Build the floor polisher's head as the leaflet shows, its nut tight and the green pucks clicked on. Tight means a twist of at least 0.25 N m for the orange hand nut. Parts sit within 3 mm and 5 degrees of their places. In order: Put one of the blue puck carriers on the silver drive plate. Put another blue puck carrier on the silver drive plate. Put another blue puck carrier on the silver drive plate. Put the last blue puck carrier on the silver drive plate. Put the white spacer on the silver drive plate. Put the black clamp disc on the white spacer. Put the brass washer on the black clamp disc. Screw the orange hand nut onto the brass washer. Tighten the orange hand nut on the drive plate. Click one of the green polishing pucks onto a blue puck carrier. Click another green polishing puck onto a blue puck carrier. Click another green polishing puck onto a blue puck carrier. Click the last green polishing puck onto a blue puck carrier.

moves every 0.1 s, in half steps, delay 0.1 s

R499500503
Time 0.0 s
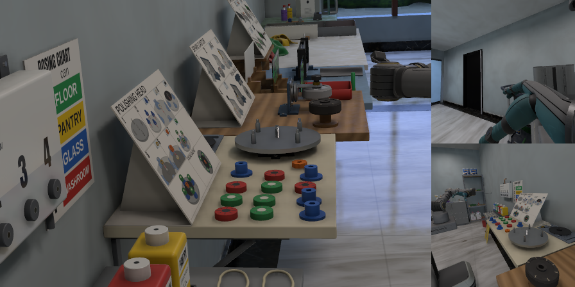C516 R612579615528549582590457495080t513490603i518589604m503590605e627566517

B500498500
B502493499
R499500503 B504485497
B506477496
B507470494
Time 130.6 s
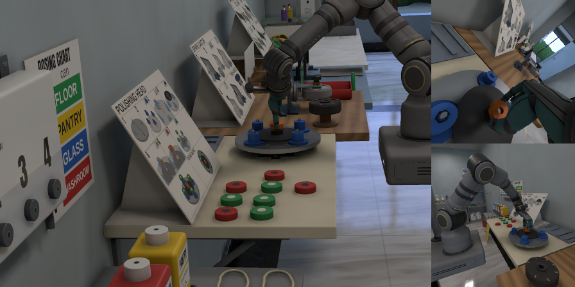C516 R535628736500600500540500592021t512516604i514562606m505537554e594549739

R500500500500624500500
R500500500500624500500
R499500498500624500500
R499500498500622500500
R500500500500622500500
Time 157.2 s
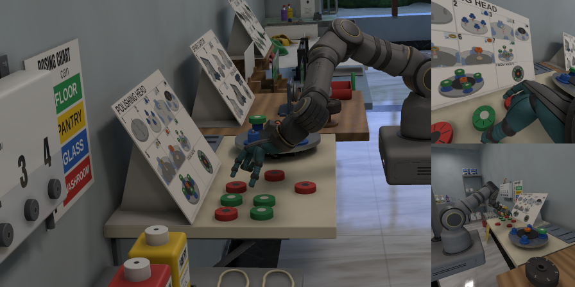C516 R506634638450582473452500587046t513499605i513578605m505536562e573568696

R468542484t500511501i500488501m500500498
R477540488t500501500i500501500m500501500
R488530495
R493520499
Rm500500501
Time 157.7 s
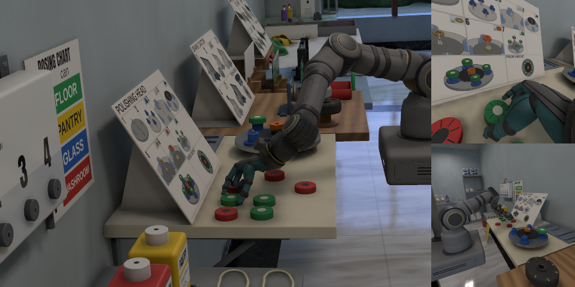C516 R501643635450582472451500587043t513501605i513578606m505537562e572575691

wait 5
R501498502
hold
hold
Rt500505500i500495500
Rt500510500i500490500
Rt500511500i500489500
Rt500510500i500489500
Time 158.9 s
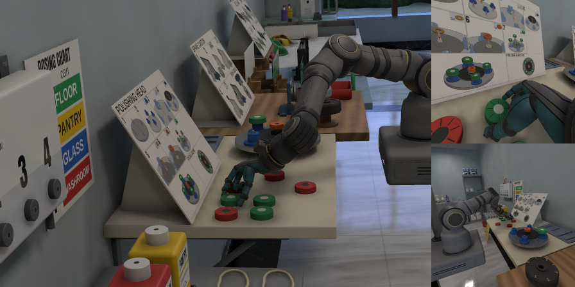C516 R501643635450582472451500587034t513507605i513571606m505537562e571576691

Rt500504500i500497500
Rt501509499i501488498m500500499
Rt502524495i503475494m500500497
Rt503535491i504466489
R502492503t503534490m500500497
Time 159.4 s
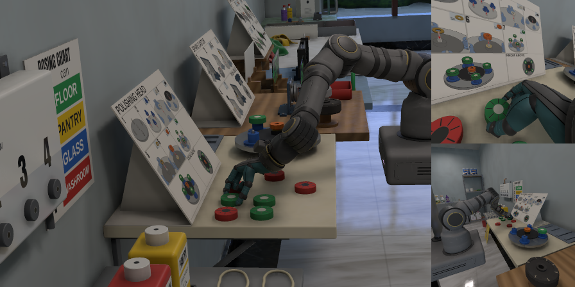C516 R501643635450582472451501587028t513510605i512566605m505537561e571576691

R502484503t503538488i506464487m500500497
R504470511500502500500
R509456525500504500500t502534490i505466489m500500497
R521446548500508500500t502526494i501473493
R533446573500514500500t503518497i496481496m500500498
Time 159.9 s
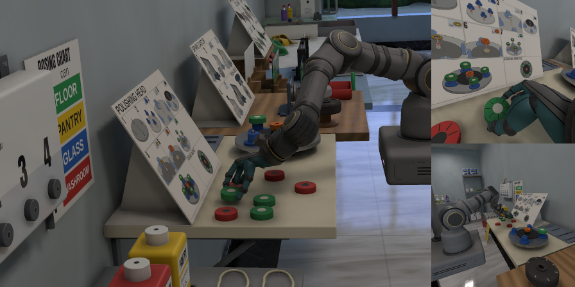C516 R502637638450582472452500588027t510512604i521566606m505537556e573570695

R542452594500522500500t507519497i494480496m500500498e518440564
R549458606500528500500t507524495i500476494m500500498e521442566
R553464613502532499500t505528494i503473493m500500498
R552468615502534499500t503531492i504470491m500501498
R553474617501538497500t502535490i504467489
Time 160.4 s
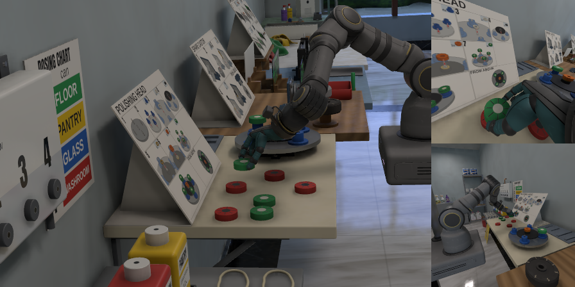C516 R514627662445582483472500596028t515511605i514566605m505537553e578556710

R553478617499540498500t502538488i504464487
R553480617500542500500
R553482617502542499500e544464544
R553484617502542499500e544468541
R553486617501544497500
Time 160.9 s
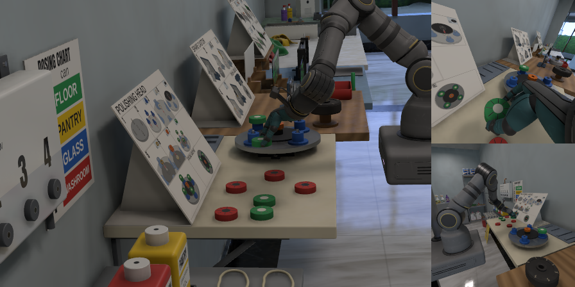C516 R525622686442582499500501600028t515511605i511566605m505538552e589546720

R553486617499544498500
R553488617499542498500
R553490617502540499500
R551490618502540499500t501537488e559472519
R551492618502538499500
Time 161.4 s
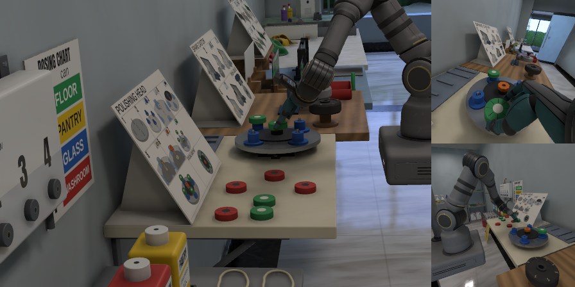C516 R537620713445582518531501595028t515511605i511566605m505538552e603538726

R551494618500534500500
R550498612500530500500
R546500601500526500500
R538504587501520497500e538488490
R531508570501514497500e525492495
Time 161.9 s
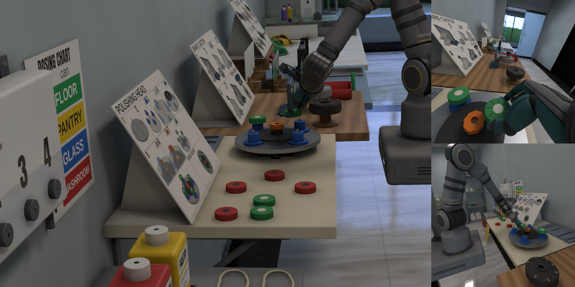C516 R549619739451582530553501585028t513511605i511566605m505538552e616532724

R523512552e514496501
R513510532t499530492i505470491e505500504
R506510515t498522495i504477495m500500499
R501506506t499518497i504482497
hold
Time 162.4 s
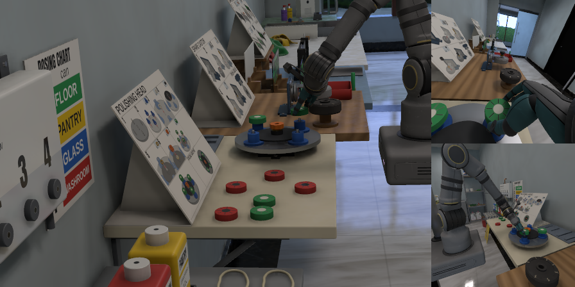C516 R553622748453582532557500582029t510511604i512566605m505538552e617532725

Rm500500501
hold
Rt503521497i501480496
Rt504524495i501477494
Rt505528494i502473493
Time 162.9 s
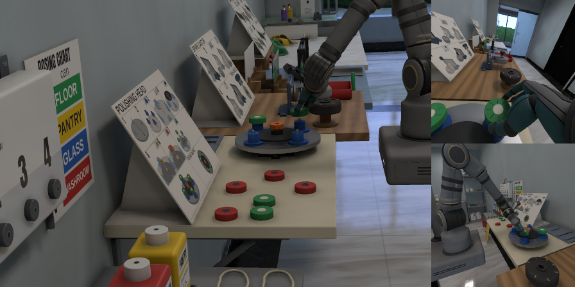C516 R553622748453582532557500582029t510510604i514566605m505538552e617532725

Rt505531492i503470491
Rt505535490i504467489
Rt505538488i504464487
Rt504535490i504467489
Rt503527494i503474493m500500499
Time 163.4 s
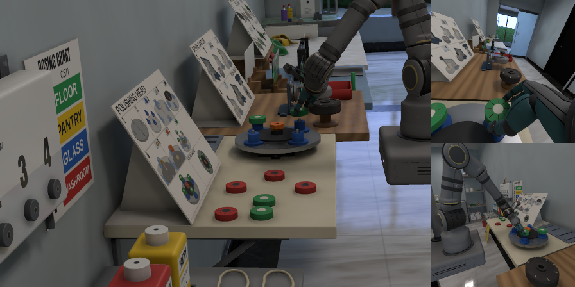C516 R553622748453582532557500582028t512511604i514566605m505538552e617532725

Rt503518497i497482496
R500502500t507517497
Rt506518497
Rt503519497i501483497m500500501
hold
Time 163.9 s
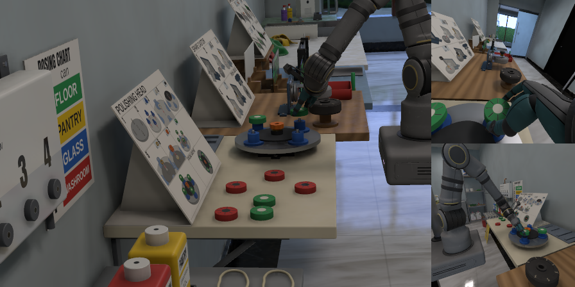C516 R553622748453582533557500582029t515510604i512566605m505538552e617532725

Rt500521496i503481496
Rt500524495i503477495
Rt500530493i504472492
R498502501501500502500t501533491i504469490
R498504501502500503500t502536489i506466488
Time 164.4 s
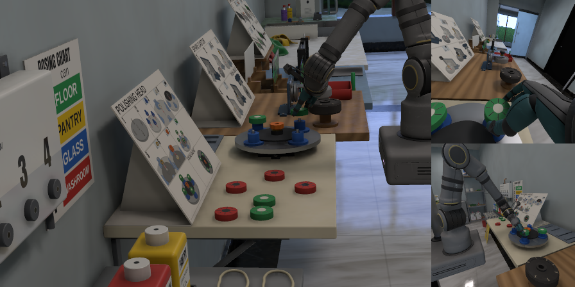C516 R553622748453582533557500582028t513511604i511566605m505538553e617533726

R500508500503500505500t502529493i505472492
R500508500505500504500t501521496i504480496m500500499
R500510500t500518497i503482497
R500514500i502482497
R501516502
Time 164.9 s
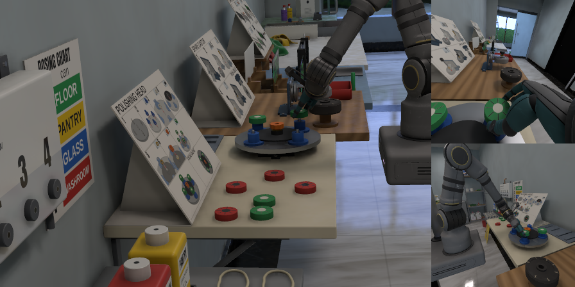C516 R553624747451580535557500582028t513511604i513566605m505538552e614534728

R501516502
R500514500t501520497i502480496m500500501
R498512501t502524495i503476494
R498512501t502527494i503473493
R498514501t501530492i503470491
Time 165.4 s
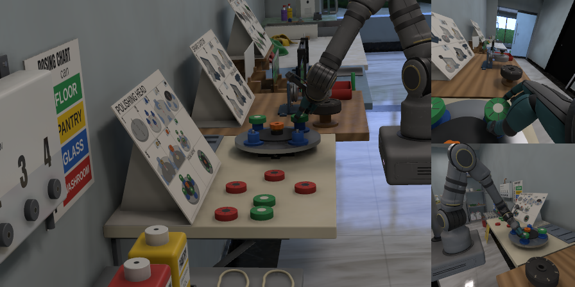C516 R553627748451580535557499582028t513511604i513566605m505538552e612535731

R498518501t501534491i503467489
R498520501t501536488i504464486
Rt502536489
hold
R497508502
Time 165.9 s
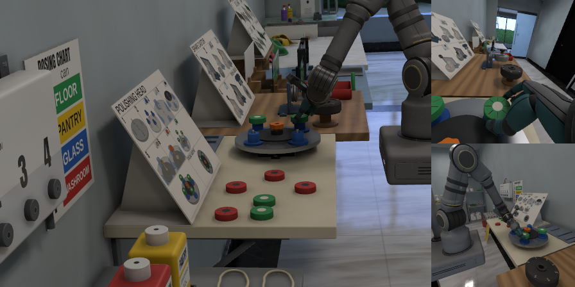C516 R553628747450579535557499582027t517511604i515565605m505538553e611536731

R495500503
R495494503
R495490503
R497490502
hold
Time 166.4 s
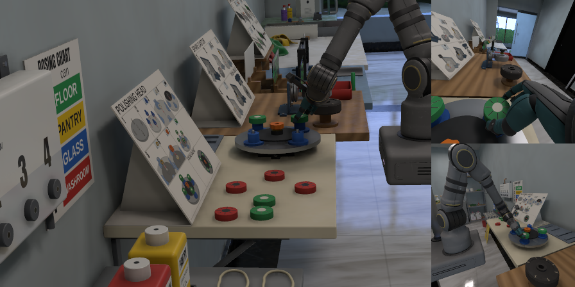C516 R553627748451580535557500582028t514511605i514565605m505538553e612535730

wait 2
R498496501500500500500t502520497i501481496
Rt501500500i500499500
R499490498t501499500i501501500
R498482497t501499500i501501500
R497466486500498500500t501499500i501501500
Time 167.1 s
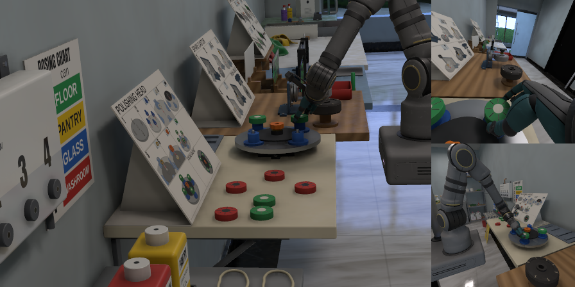C516 R553626748451580535557500582032t512509605i513568605m505538553e613534729

R494458469500496500500t501498500i501500500e528482461
R490460441500490500500t500493499i500506500m500499504
R484468419499484498500t500489499i500512500m500498506
R480478401499476498500t499486500i499516500m500498506
R477488391499470498500t500489500i500513499m500500505
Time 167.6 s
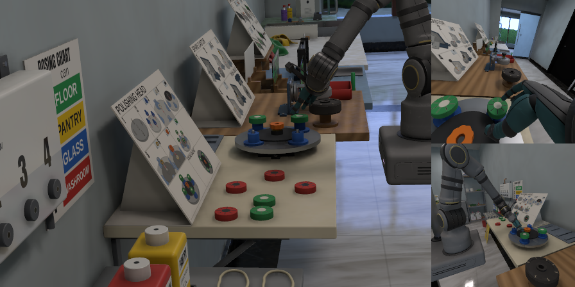C516 R550618736449580531551500586044t513500604i514578605m505536557e617531720

R476496385500466500500t500493499i499507499m500501504
R475500383500464500500
R475504383499462498500e449518508
R476508385499458498500m500500501e445520504
R476510385497458499500
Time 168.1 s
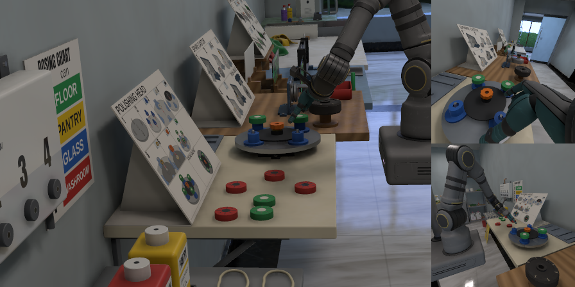C516 R545617709443581516526499597059t513491603i513588604m505537562e608534721

R475512388497458499500
R475512388497456499500
R475514388499456498500
R475514388500456500500
R472516387500458500500e445536469
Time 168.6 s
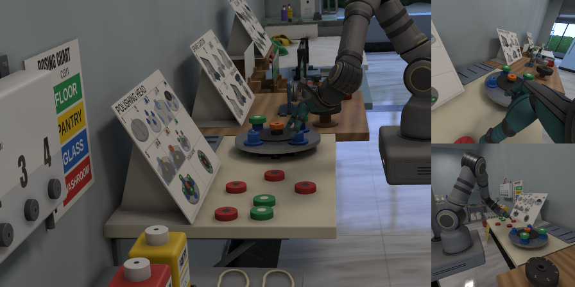C516 R539620682442581496492500600059t513491603i512588604m505537562e595540716

R472518387498460501500e446540466
R471520385497460499500
R472520387497464499500
R473522391499466498500
R473522400500472500500
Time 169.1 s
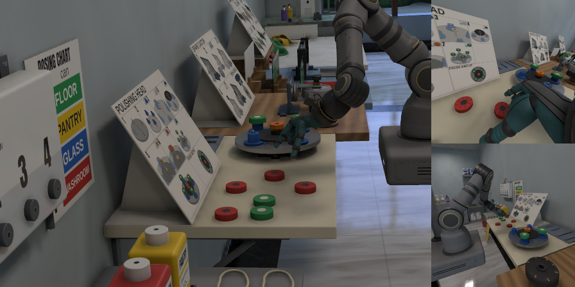C516 R533625654447582478463500593059t513491603i512588604m505537562e584550706

R476522413498478501500
R479520431498484501500
R482520448498490501500
R486516467
R490512483
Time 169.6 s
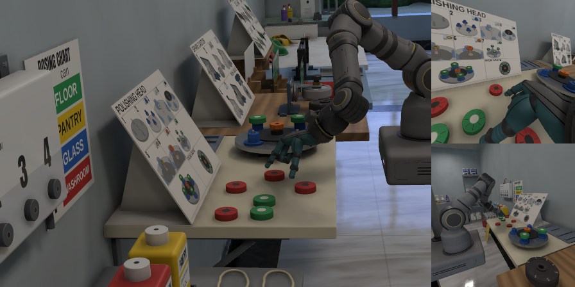C516 R528630636450582471450500587059t513491603i512588604m505537562e579558696

R494506494
R496502500
hold
hold
hold
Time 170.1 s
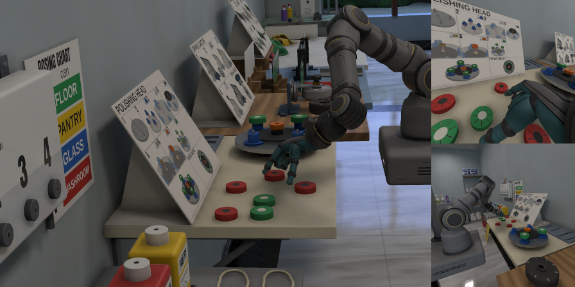C516 R527632635450582471450500586059t513491603i512588604m505537562e578559695

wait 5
R502498503
hold
hold
hold
R491506496t500507501i500497501
R482514492t500509501i500492501
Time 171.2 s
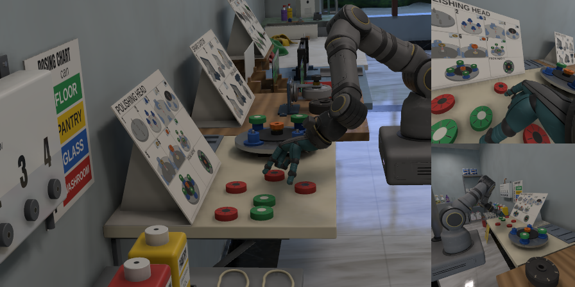C516 R527632635450582471450500586057t513492604i512587604m505537562e578559695

R470530485500498500500i500495501
R466540480t500504500i500495500
R470544483t500504501i500497501
R477540488t500514500i500487501m500500498
R488530495t500502500i500499500m500499500e489528493
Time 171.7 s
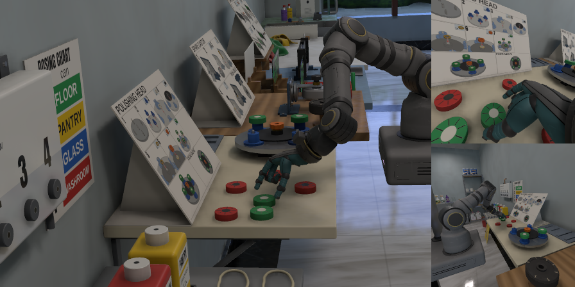C516 R520641631450582471449500586035t513507605i513573607m505537562e575567690

R495520499t500508500i500493500m500500499
R498508501500500500500t500493500i500505499m500500501
hold
hold
R499500503
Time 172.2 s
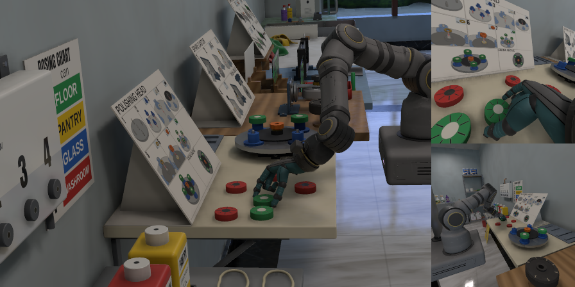C516 R519643630450582471449500586043t513501605i512578606m505537562e574569690

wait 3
R501498502t500504500i500495500
Rt500509500i500490500
Rt500510500i500489500
Rt500509500i500489500
Rt500508500i500496500
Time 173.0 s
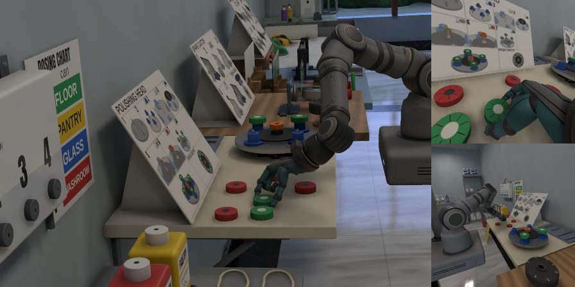C516 R519643630450582471449500586031t513509605i512568606m505537562e574569690

Rt500509499i501488498m500500499
Rt502523496i503475494m500500497
Rt503534491i505465488
R499494503m500500497
R500486504t503537488i507464486m500500497
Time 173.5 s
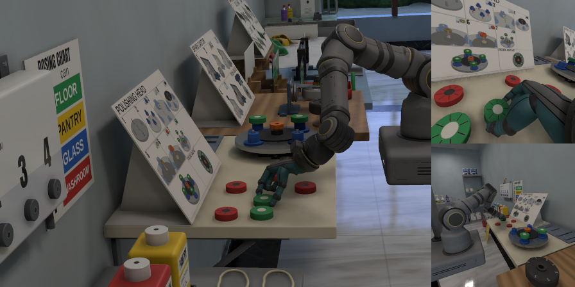C516 R519643630450582471449500586028t513510605i511565605m505537559e574569690

R501476513
R500464528m500500497
R498456549500504500500
R497454575500508500500
R497456596500512500500m500500498
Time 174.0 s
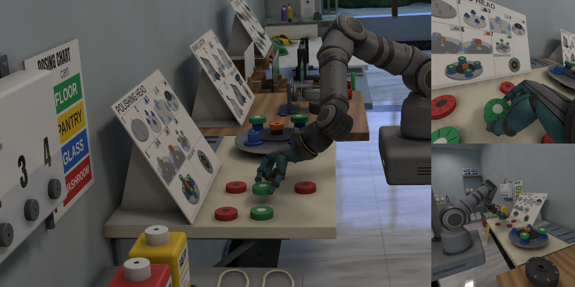C516 R519634641450582472451500587028t513511604i511565605m505537555e576562697

R498458609500514500500
R499464616499516498500e527450572
R498468618499518498500t502537489m500501499e532454569
R497470619502520499500e537458564
R497472619502520499500
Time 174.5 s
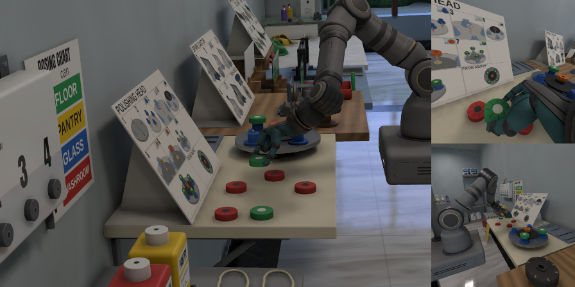C516 R519627664447582477462501592028t513510605i511565605m505537553e583550713

R497474619502520499500
R498478621500522500500
R499480620500522500500
R499480620500520500500
R497482619502518499500e548474532
